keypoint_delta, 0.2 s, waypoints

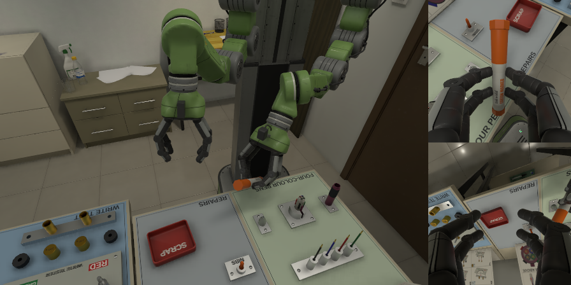R -70 389 421, -4 96 -27, 100 4 -1, 56, tips 18 -36 147, 18 36 147, -18 36 147, -18 -36 146. L 98 482 418, -39 78 -49, -77 1 64, 15, tips 18 14 146, 18 -17 146, -18 -16 146, -18 14 145. Base. Camera 564, 0 65 76, 100 0 0

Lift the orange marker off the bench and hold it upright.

R500500500495500500504500500t500500500i500500500m500500500r500499500 L493509508504475462484475483t500470483i500543473m500542473r500461474 B500500500
